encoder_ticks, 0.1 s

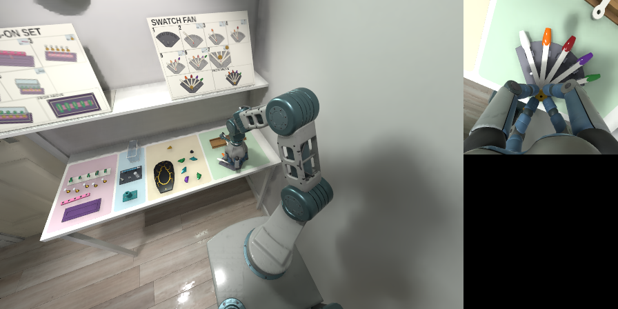R joints 59 -77 25 113 0 42 122, 488 -35 42, 0 0 -100, -24 -97 0, 17, tips 0 -17 158, 18 0 157, 0 19 158, -18 0 157. Torso joints 539. Base. Camera 13 140 726, 61 -19 -77, -30 -95 0
2722,1175,2332,3337,2048,2526,3430,17,0,-17,158,18,0,157,0,19,158,-18,0,157,539,0,0,2048

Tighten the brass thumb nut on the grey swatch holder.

2718,1180,2329,3339,2047,2526,3771,2,0,-7,153,7,0,151,0,5,151,-7,0,152,539,0,0,2048
